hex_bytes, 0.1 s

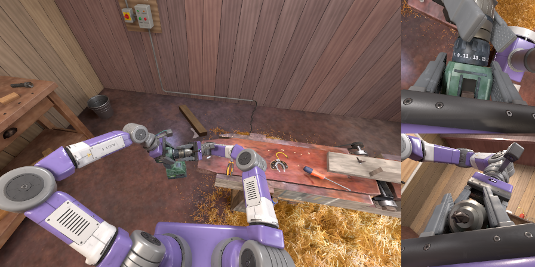R -92 624 373, -65 -58 -49, -9 -58 81, 46. L -141 652 382, 46 89 9, 13 4 -99, 65. Camera 1676, 0 79 62, 100 0 0

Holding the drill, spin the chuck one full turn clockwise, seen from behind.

7F57D080294F8026B89EC800800800800800800695
